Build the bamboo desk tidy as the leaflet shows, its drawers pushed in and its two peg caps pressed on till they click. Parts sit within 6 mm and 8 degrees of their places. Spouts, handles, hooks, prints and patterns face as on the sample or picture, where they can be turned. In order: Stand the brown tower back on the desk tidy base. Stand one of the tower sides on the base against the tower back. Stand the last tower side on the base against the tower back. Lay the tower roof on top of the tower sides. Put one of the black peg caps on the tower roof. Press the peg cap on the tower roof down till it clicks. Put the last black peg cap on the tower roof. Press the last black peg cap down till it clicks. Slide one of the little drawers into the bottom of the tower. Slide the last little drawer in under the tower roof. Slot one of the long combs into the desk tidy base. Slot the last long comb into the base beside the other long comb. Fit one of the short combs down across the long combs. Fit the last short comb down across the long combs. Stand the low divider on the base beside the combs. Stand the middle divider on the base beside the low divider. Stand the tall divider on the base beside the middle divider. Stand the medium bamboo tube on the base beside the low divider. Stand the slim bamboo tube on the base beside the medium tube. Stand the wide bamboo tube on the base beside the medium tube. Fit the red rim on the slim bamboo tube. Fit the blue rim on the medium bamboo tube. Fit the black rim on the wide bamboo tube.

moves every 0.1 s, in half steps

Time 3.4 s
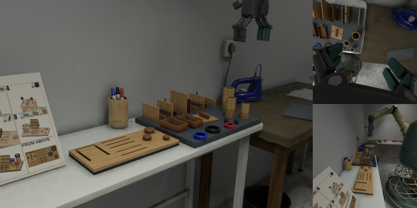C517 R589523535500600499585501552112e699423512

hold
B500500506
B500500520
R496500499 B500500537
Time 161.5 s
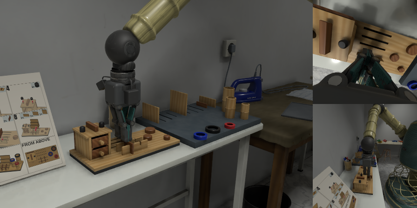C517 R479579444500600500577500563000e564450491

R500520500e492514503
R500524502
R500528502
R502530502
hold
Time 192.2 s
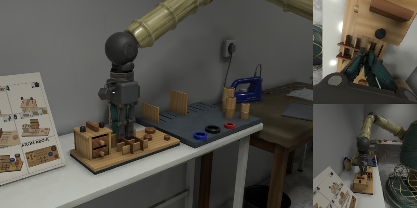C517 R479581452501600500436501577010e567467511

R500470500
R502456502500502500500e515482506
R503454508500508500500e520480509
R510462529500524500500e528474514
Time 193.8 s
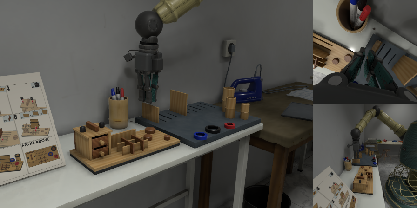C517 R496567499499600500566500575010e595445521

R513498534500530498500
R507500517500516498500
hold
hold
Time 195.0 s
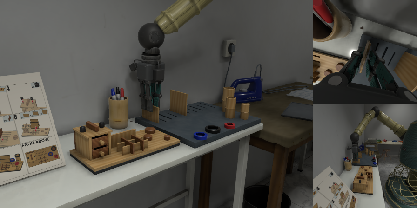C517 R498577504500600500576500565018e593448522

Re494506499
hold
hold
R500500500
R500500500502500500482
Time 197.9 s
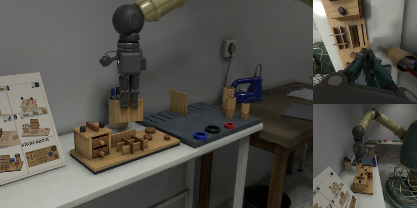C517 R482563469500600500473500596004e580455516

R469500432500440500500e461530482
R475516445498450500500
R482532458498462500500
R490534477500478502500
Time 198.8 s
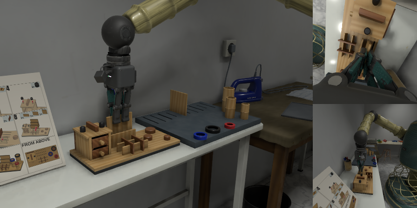C517 R476570455500600500437500577004e570464512

hold
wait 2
R500506502495498505500
R501512506489498510500
R501514506491500507500
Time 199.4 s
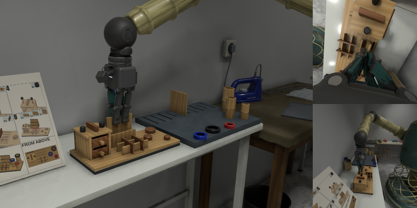C517 R476572456496600496436501577004e572465515

R500512502e504516516
R498508500e499512506
R498504502500500500500
R498502502
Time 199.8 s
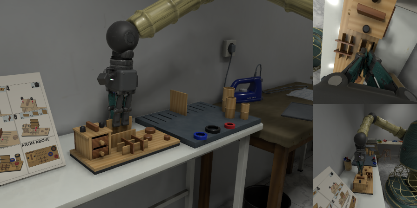C517 R476574457495600495436501577004e572467516

R498502502
R502504502
R504504501
R502506500504500497500
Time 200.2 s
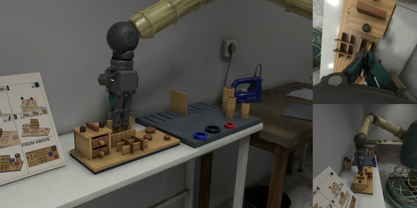C517 R476574457495600494436501577004e572467517

R499506496507500493500
R497508496509500491500
R497510496505500493500
R500508498501500496500
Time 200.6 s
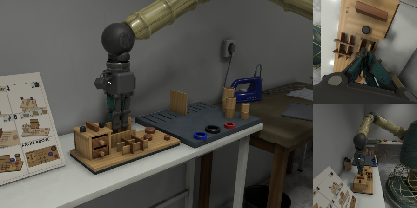C517 R475575456500600499436501577004e569467513

R500506500
R500506500
hold
hold
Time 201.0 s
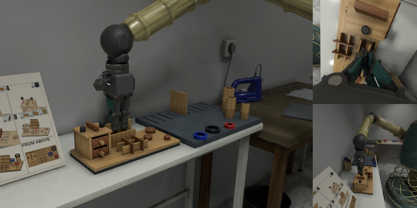C517 R475576456501600499436501577004e568468512

hold
R502508500
R500514500
R500514498
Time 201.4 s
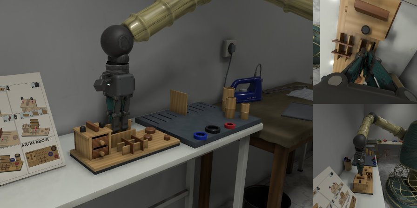C517 R475577456500600499436501577004e568468512

R500516498
hold
R500514500
R500508500
R500502500
hold
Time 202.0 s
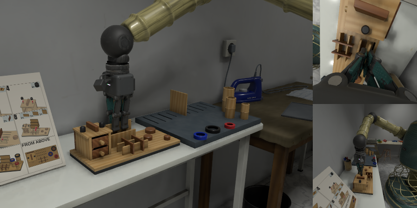C517 R475577456500600498436502577004e568468512

hold
R500502498502500500510
R500502498502500500507
hold
hold
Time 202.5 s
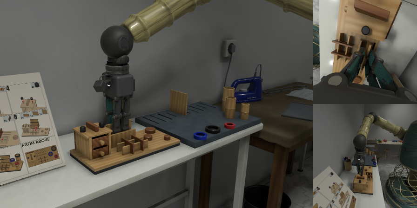C517 R475577456500600499436501577012e568467512

hold
hold
R500486500500500500505e503500504
R500472500
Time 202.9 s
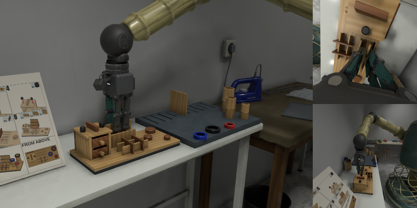C517 R475575456501600499436501577018e568467512

R502458502
R505452503500504500500
R515458520500514498500e526476512
R526470540500526500500e538476525
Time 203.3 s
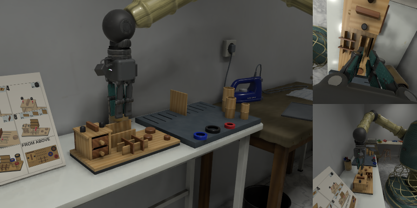C517 R477566459501600499442501581018e572462513

R542482562500538500500e552470533
R554488577500548500500e562466537
R559492584500554500500e569466538
R560494586500556500500e568468536
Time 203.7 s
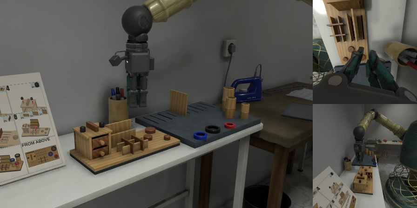C517 R489564476500600499475501597018e585455521

R559492584500554500500e567468530
R559492584502554500500e567470528
R559494584502554498500e567474526
R557494584500554498500e566474522
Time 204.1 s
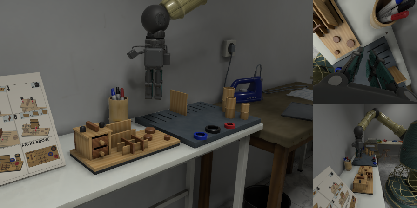C517 R502562494500600499516501599018e601449528

R557494584500554500500e568474520
R557490584502556500500e567476518
R559492584502556500500e565478514
R557494582500554498500e563480513
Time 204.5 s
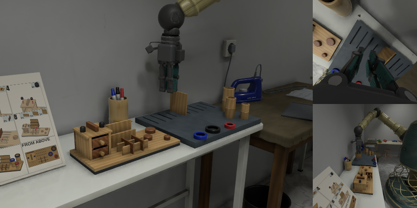C517 R514561513499600500555501584018e615444532

R552492575500548498500e554482510
R544494562502540500500e546486507
R531496544502528500500
R520498525502518498500
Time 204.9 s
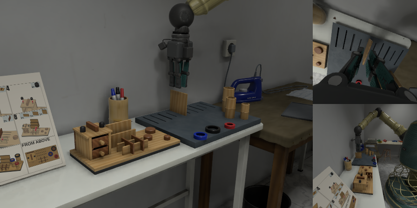C517 R523560525499600500575501566018e626441534

R508498511
hold
hold
R500502500500500500500
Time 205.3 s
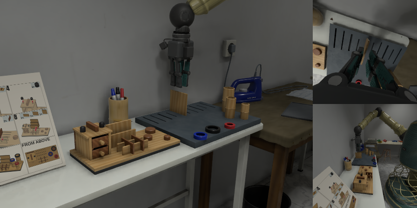C517 R524560526500600500576500565018e626440534

hold
hold
hold
R498510500
R498524500498500498500
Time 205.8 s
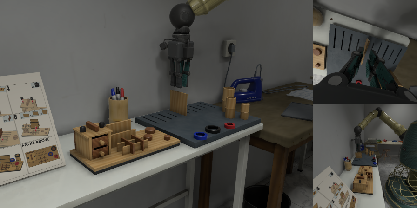C517 R523561526500600500576500565018e626441534

R498540500
R498546500e483524511
R500538498
R500526500
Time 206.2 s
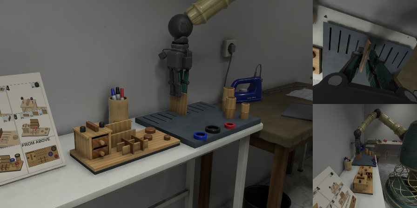C517 R523570526501600499576500564018e622445536

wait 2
R500500498
hold
R500500500
hold
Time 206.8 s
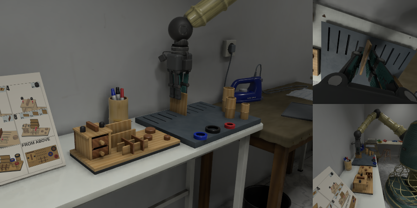C517 R523571526501600499576500565018e622445536

R500500500500500500482
hold
hold
hold
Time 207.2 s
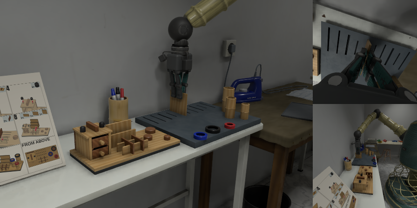C517 R523571526501600499576500565004e622445536

hold
hold
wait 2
R500486500
R500470498
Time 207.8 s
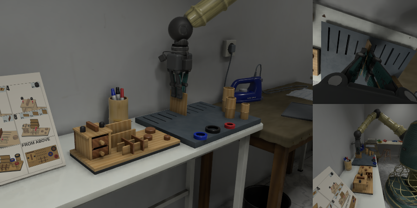C517 R523570526501600499576500565004e622445536

R497458496500498500500
R492456489500492500500e512488496
R477464469500480500500e493496495
R462476449500466500500e470500490
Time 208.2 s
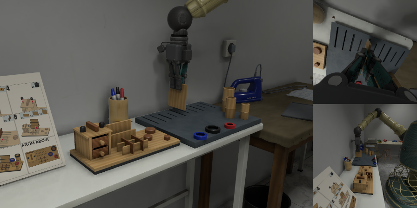C517 R521562523500600499571500570004e623442534

R447486429500454500500e449508485
R437490419500446500500e439514483
R437494417500444500500e434518482
R437494417500444500500e434520482
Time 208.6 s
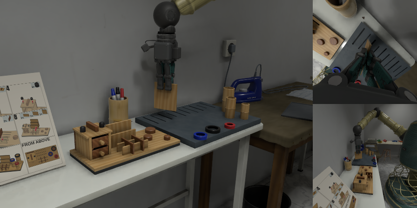C517 R508559506501600500540500592004e611445530

R434492415500444502500e434520480
R434494415498444502500e434522478
R437494417498444500500e433524474
R437494417500442500500e433526472
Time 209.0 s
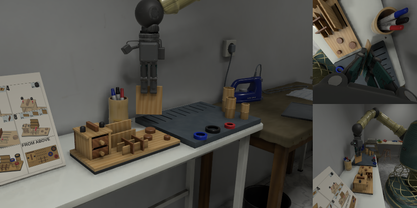C517 R494558488501600500499500600004e596449525

R436494415500442502500e432526468
R436494415498444502500e434526466
R437496417498446500500e434530464
R440500422500448500500e436534465
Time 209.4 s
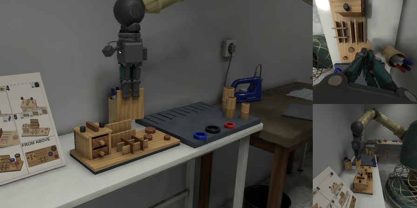C517 R480556470501600500457501590004e581455517

R452516437500456502500
R467530454498468502500
R482536474498484502500
R493530491
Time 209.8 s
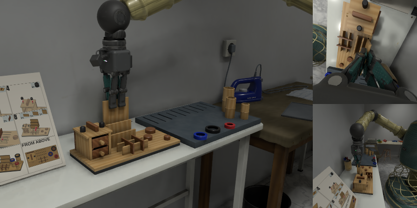C517 R472562460500600500437500577004e572462512

R500516498500498500500
hold
hold
hold
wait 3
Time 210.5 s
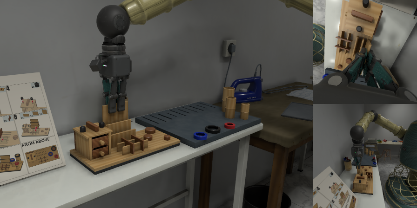C517 R472564459500600500436500577004e571463512

R501508506493502505500
R502514510487502510500e522522539
R503514510491500509500e519520531
R501510504497500505500
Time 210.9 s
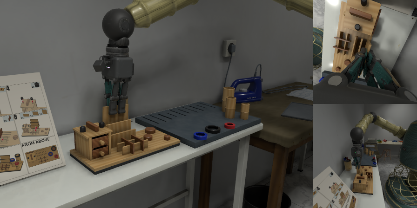C517 R473566461495600494436502577004e574466517

R500508498
R498504500
R499504504
hold
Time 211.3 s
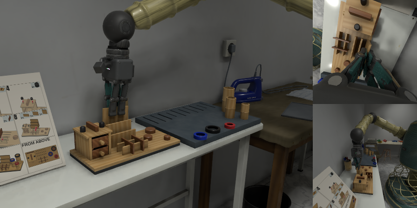C517 R472567461495600494437502577004e574466518

R501506504
R503508504502500500500
R502510500505500495500
R497508494507500493500
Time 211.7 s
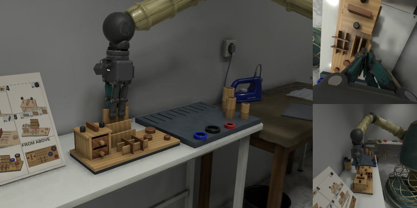C517 R473568461496600495437502577004e573466517

R495508493507500491500
R495510495505500493500
hold
R500506498
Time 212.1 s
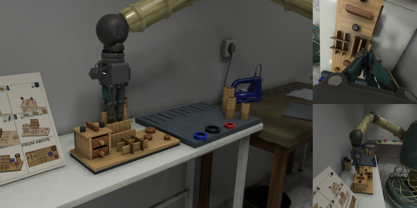C517 R472570460500600499436501577004e570466513

hold
hold
R500510500
R500516500
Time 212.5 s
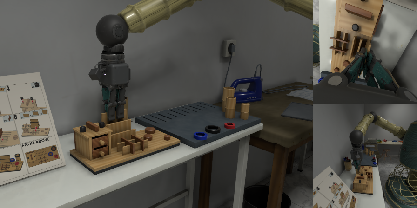C517 R471570460501600499436501577004e569466513

R500516500
R500516500
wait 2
R500510500
R500504500
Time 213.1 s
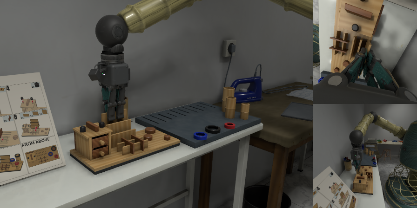C517 R471570460501600499436501577004e569466512

R500502500
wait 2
R500502500498500500510
R500502500498500500507
hold
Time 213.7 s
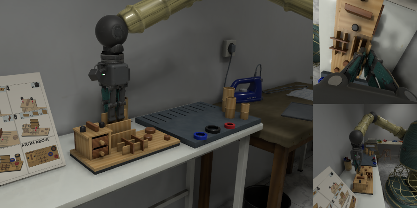C517 R471570460501600499436502577017e569466512

hold
hold
hold
R500486500500500500539e503500504
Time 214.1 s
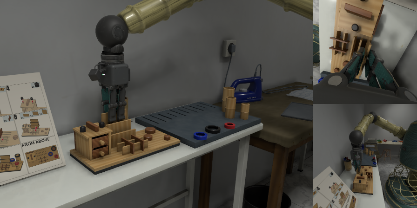C517 R471570460501600499436502577013e569467513

R500472500
R504462501
R511458504500502500500
R533466517500506500500e533474519
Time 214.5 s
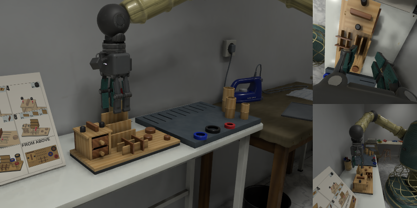C517 R473562461501600499437501578052e572463513

R557476532500508500500e552472537
R578488545500512500500e566472547
R586496550500514500500e576472549
R591500551500514500500e580474546
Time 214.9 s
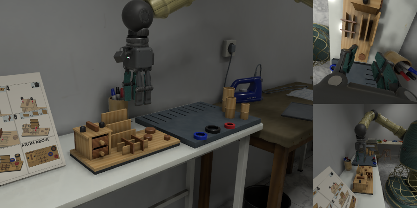C517 R490560471500600499445501583052e586457523

R593500553500514498500e582476544
R593498551500514498500e583478542
R593498553502514498500e585480540
R591498553502514500500e589482537
